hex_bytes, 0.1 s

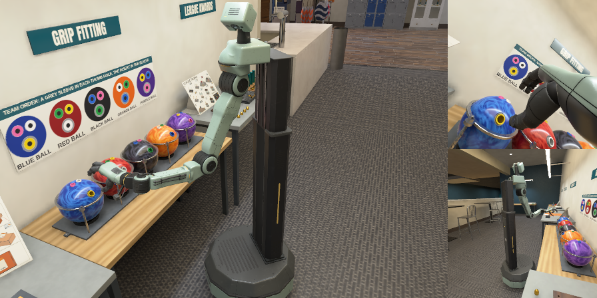R -615 825 1257, -70 62 36, -52 -78 35, 74, tips 20 9 149, 31 103 150, 8 103 150, -13 48 79. Base. Camera 1100, -2 48 88, 100 4 0

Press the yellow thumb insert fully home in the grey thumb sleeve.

7F881E7818008008005A3800800800800800800800800800800800800800800800
